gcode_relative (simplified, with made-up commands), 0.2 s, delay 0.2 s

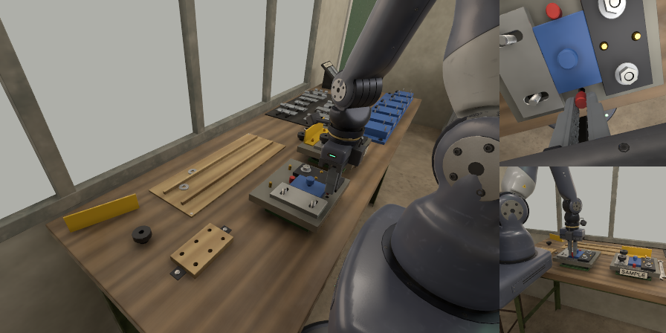R 269 -146 85, 0 1 -100, -2 -100 -1, 12. Base. Camera 157 352 438, 48 -69 -54, -81 -58 2

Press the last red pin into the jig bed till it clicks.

G91 G1 X0.2 Y0.3 Z-4.2 A0.0 B0.0 C0.0 S0.0
